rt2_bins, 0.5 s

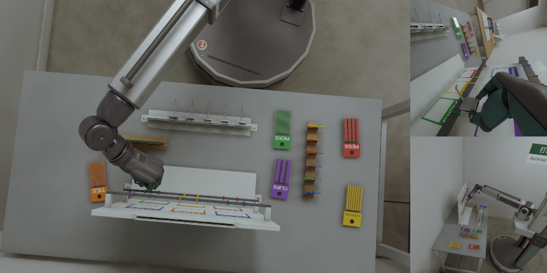R 823 -79 982, 58 16 -80, -26 96 0, 7, tips 15 26 122, 16 63 122, 7 33 70, -8 28 64, -17 31 56. Base. Camera 757 50 2066, -9 -3 -99, -34 94 0

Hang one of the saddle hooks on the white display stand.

0 142 133 124 128 129 127 255 128 128 128 128 128 128 128 128 128 128 128 128 128 128 128 128 128 128
